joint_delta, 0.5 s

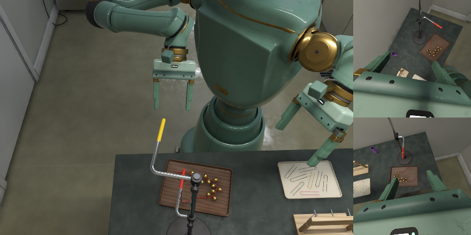R joints 98 23 -73 127 -151 103 25, 442 28 327, 52 42 -75, 68 -73 6, 75. L joints 47 108 -2 138 132 -89 -140, 371 343 406, 56 -6 -83, -46 -85 -25, 110. Torso joints 289. Camera 814 392 1002, -42 -39 -82, -68 73 0

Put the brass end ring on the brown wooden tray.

R598283316247532411641481 L500500501500501500500500
